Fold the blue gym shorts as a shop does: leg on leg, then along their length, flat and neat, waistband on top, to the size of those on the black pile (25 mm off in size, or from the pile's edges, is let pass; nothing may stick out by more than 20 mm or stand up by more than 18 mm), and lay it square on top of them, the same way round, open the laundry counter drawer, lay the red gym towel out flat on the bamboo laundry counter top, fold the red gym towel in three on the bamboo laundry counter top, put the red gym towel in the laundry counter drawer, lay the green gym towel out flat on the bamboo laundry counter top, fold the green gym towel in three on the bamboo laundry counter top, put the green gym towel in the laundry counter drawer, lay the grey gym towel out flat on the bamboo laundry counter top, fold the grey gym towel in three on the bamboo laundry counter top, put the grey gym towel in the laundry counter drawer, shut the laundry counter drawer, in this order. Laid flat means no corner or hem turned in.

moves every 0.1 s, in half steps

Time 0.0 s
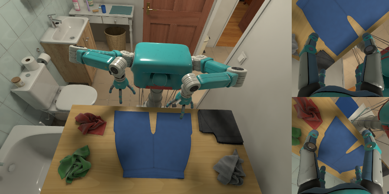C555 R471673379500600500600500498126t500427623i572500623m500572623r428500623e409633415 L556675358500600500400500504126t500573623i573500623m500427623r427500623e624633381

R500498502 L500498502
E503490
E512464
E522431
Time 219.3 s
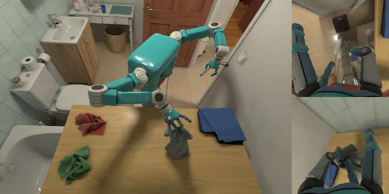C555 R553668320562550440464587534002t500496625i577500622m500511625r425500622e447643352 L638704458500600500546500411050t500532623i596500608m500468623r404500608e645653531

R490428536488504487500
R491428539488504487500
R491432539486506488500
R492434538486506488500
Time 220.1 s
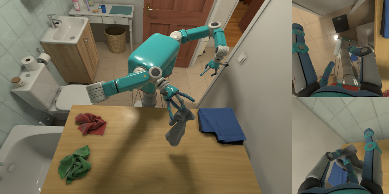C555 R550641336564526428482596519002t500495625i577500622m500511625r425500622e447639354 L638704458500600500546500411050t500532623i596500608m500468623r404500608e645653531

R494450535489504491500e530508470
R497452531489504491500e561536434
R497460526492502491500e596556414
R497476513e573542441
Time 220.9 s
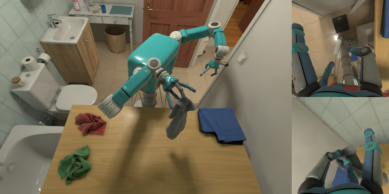C555 R548632342563518425489598514002t500495625i577500622m500511625r425500622e463648339 L638704458500600500546500411050t500532623i596500608m500468623r404500608e645653531

hold
hold
hold
hold
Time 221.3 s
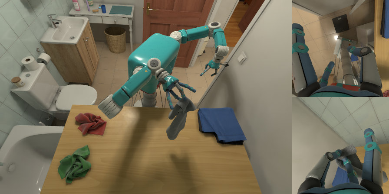C555 R549632342563518425489598514002t500495625i577500622m500511625r425500622e463648339 L638704458500600500546500411050t500532623i596500608m500468623r404500608e645653531

hold
hold
hold
E500499
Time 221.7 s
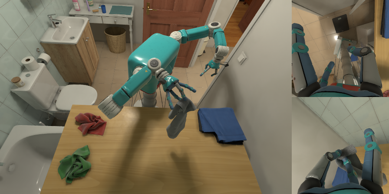C555 R549632342563518425489598514002t500495625i577500622m500511625r425500622e463648339 L638704458500600500546500411050t500532623i596500608m500468623r404500608e645653531

E492486
E478460
E463435
E457425
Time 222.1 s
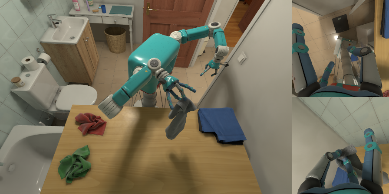C555 R549632342563518425489598514002t500495625i577500622m500511625r425500622e463648339 L638704458500600500546500411050t500532623i596500608m500468623r404500608e645653531

E465438
hold
hold
hold
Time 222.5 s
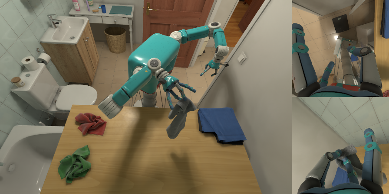C555 R549632342563518425489598514002t500495625i577500622m500511625r425500622e463648339 L638704458500600500546500411050t500532623i596500608m500468623r404500608e645653531

hold
hold
hold
hold
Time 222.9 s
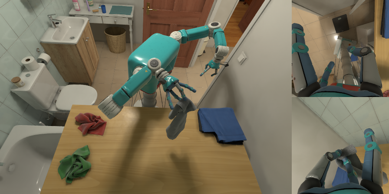C555 R549632342563518425489598514002t500495625i577500622m500511625r425500622e463648339 L638704458500600500546500411050t500532623i596500608m500468623r404500608e645653531

hold
hold
hold
hold
